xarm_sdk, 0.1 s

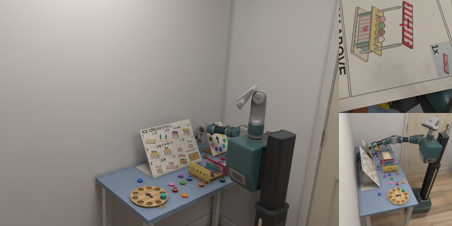R 795 -199 39, 30 -31 -90, 73 68 1, 26, tips 11 18 124, 15 76 125, 6 43 74, -10 40 66, -21 39 60. Base. Camera -871 1117 910, 79 -54 -28, -55 -83 4
arm.set_servo_cartesian([795.2, -199.2, 39.2, 179.3, 25.5, 132.9])
arm.set_gripper_position(234)
arm.move_thumb(10.5, 18.1, 124.0)
arm.move_index(15.4, 75.6, 125.1)
arm.move_middle(6.4, 43.5, 74.3)
arm.move_ring(-9.7, 40.2, 65.8)
arm.move_little(-21.1, 38.6, 59.9)
base.move(0.0, 0.0, 0.0)

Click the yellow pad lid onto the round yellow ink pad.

arm.set_servo_cartesian([793.4, -199.7, 22.2, 179.6, 25.3, 133.0])
arm.set_gripper_position(235)
arm.move_thumb(15.9, 18.0, 124.6)
arm.move_middle(6.4, 43.5, 74.4)
arm.move_ring(-9.7, 40.3, 65.5)
arm.move_little(-20.9, 38.6, 60.0)
base.move(-0.1, -0.1, 0.0)
